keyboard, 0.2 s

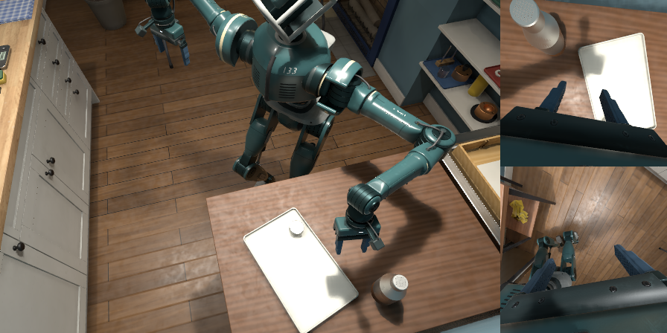R -286 732 915, 0 100 0, -80 0 60, 110. L 266 919 284, 3 95 -30, -100 1 -7, 63. Base. Camera 1918, -2 85 53, 100 3 0

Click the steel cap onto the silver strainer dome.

L> a36 f15 w31 e3
